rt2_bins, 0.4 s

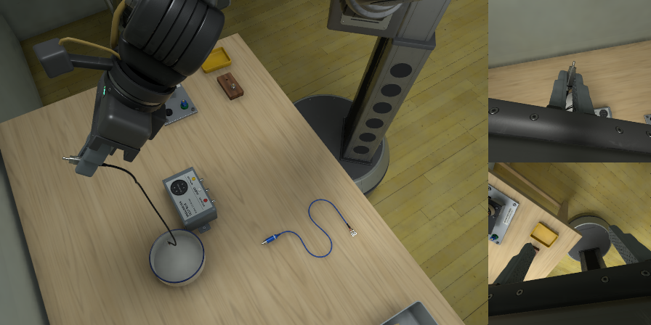R 523 71 250, 0 0 -100, 0 -100 0, 110. L 418 815 462, 53 38 -76, 35 -91 -21, 10. Camera 186 1012 871, 10 -49 -87, -98 -20 0

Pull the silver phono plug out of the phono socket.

0 128 128 128 128 128 128 0 146 107 96 117 130 132 255
